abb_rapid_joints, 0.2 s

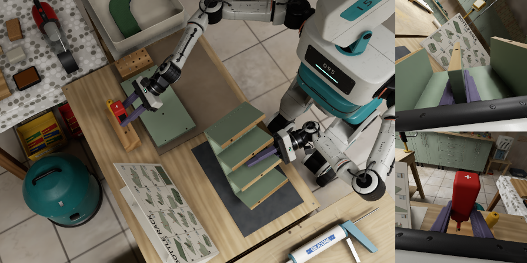R joints 90 51 -90 74 45 -44 -124, 765 -412 218, 85 -17 -50, -21 -98 -1, 42. L joints 81 24 -121 124 -21 -91 -7, 522 29 150, 97 -23 -10, -3 -51 86, 16. Torso joints 331. Base. Camera 937 314 1628, -22 -32 -92, -75 66 -5
T_ROB_R: MoveAbsJ [89.6,50.5,-90.5,74.0,44.7,-44.3,-124.2], vmax, fine, tool0;
T_ROB_R: g_MoveTo 41.7;
T_ROB_L: MoveAbsJ [81.4,24.4,-120.8,123.7,-20.6,-91.3,-6.8], vmax, fine, tool0;
T_ROB_L: g_MoveTo 15.8;
Set_torso [331.1];
Set_base [0.0,0.0,0.0];

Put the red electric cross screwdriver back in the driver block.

T_ROB_R: MoveAbsJ [89.7,50.9,-90.4,74.6,44.5,-44.6,-124.0], vmax, fine, tool0;
T_ROB_R: g_MoveTo 31.7;
T_ROB_L: MoveAbsJ [86.0,23.3,-126.0,123.3,-17.3,-91.1,-18.9], vmax, fine, tool0;
T_ROB_L: g_MoveTo 0.0;
